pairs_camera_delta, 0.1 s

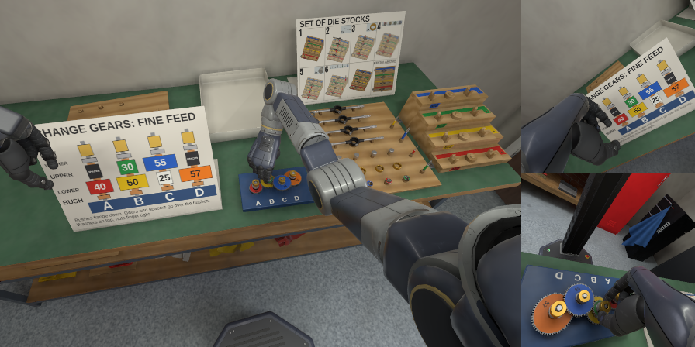R 23 6 758, 0 58 81, -36 76 -54, 6, tips 14 31 124, 16 61 127, 6 44 69, -10 40 61, -21 40 55. L -346 -2 412, -1 58 81, 25 79 -56, 14, tips 15 -27 124, 15 -67 126, 7 -44 74, -10 -40 66, -21 -39 59. Base. Head -14 54. Camera 683, 0 -58 -81

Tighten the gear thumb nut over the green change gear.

R: position x=+0 y=-1 z=+0 rotation rx=-0.1 ry=+13.8 rz=+20.2 grip=-6 thumb thumb_x=+2 thumb_y=+12 thumb_z=-3 index index_x=+2 index_y=-16 index_z=-6 middle middle_x=+0 middle_y=+0 middle_z=-2 ring ring_x=+0 ring_y=+0 ring_z=-2 little little_x=+0 little_y=+0 little_z=-1 | L: position x=+0 y=+0 z=+0 rotation rx=+0.0 ry=-0.1 rz=+0.0 grip=-1 thumb thumb_x=+0 thumb_y=+0 thumb_z=+0 index index_x=+0 index_y=+1 index_z=+0 middle middle_x=+0 middle_y=+1 middle_z=+0 ring ring_x=+0 ring_y=+0 ring_z=+0 little little_x=+0 little_y=+0 little_z=-1 | base forward=+0 left=+0 turn_left=+0.0
